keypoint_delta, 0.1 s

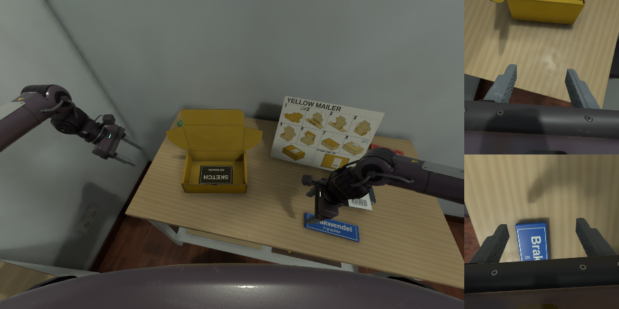R 267 642 233, -17 98 5, 26 0 97, 88. L -346 562 399, 57 82 0, -1 0 -100, 64. Base. Head 0 54. Camera 718, 0 82 58, 100 0 0

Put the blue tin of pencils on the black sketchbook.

R544509476500501500500501500 L500500500500500500500500500 B500500500 E500500
